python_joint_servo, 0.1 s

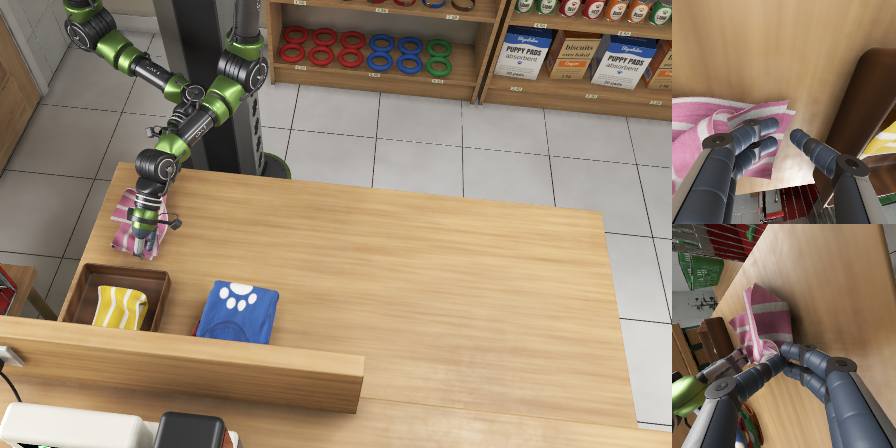R joints -70 -10 89 -85 -83 -79, 383 10 44, 67 -17 -72, -70 18 -69, 0, tips 0 -5 141, 12 5 144, -12 5 144. L joints -22 6 83 -20 -39 -140, 584 23 23, 21 -20 -96, 98 8 20, 12, tips 0 15 145, 12 -14 146, -12 -14 146. Torso joints 673. Base. Camera 1303 588 1356, -55 -6 -83, -17 99 4
right.servo_j([-1.221, -0.178, 1.554, -1.488, -1.451, -1.383])
right.gripper.move(0.000)
right.move_thumb(0.000, -0.005, 0.141)
right.move_index(0.012, 0.005, 0.144)
right.move_middle(-0.012, 0.005, 0.144)
left.servo_j([-0.392, 0.102, 1.454, -0.342, -0.678, -2.445])
left.gripper.move(0.012)
left.move_thumb(0.000, 0.015, 0.145)
left.move_index(0.012, -0.014, 0.146)
left.move_middle(-0.012, -0.014, 0.146)
torso.move(0.673)
base.move(0.000, 0.000, 0.000)

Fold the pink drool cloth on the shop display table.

right.servo_j([-1.240, -0.165, 1.530, -1.495, -1.475, -1.369])
right.move_thumb(0.000, 0.006, 0.136)
right.move_index(0.012, -0.006, 0.139)
right.move_middle(-0.012, -0.006, 0.139)
left.servo_j([-0.392, 0.102, 1.452, -0.342, -0.675, -2.444])
left.gripper.move(0.014)
left.move_index(0.012, -0.017, 0.149)
